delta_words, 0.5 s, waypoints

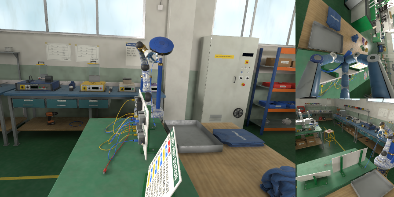R 84 72 1682, 67 57 -48, -25 -44 -86, 5, tips 0 -10 133, 10 5 131, -8 6 133. Base. Camera 647, 1 24 97, 100 -4 0

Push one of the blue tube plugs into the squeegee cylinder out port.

R left 64 up 70 near 14 tipnear 12 cw 8 tipright 18 close 5t500502498i499499500m503497497 B500500500
